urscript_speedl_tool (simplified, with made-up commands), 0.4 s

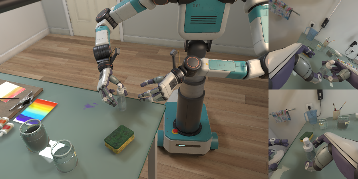R -92 574 710, 62 67 -41, -55 0 -83, 60, tips 15 10 122, 24 85 123, 6 85 123, -9 31 78, -18 32 70. L 5 535 698, -94 34 10, 11 0 99, 66, tips 15 -7 122, 24 -88 123, 6 -88 123, -8 -31 79, -18 -33 70. Camera 637, -3 60 80, 100 5 0

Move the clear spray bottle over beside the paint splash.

right: speedl(in_tool([-0.003, 0.002, 0.002, -0.01, 0.04, 0.00]), a=5)
right: rq_move(91)
right: set_thumb([0.000, 0.000, 0.000])
right: set_index([0.000, 0.000, 0.000])
right: set_middle([0.000, 0.000, 0.000])
right: set_ring([0.000, 0.000, 0.000])
right: set_little([0.000, 0.000, 0.000])
left: speedl(in_tool([0.000, 0.000, 0.000, 0.00, 0.00, 0.00]), a=5)
left: rq_move(74)
left: set_thumb([0.000, 0.000, 0.000])
left: set_index([0.000, 0.000, 0.000])
left: set_middle([0.000, 0.000, 0.000])
left: set_ring([0.000, 0.000, 0.000])
left: set_little([0.000, 0.000, 0.000])
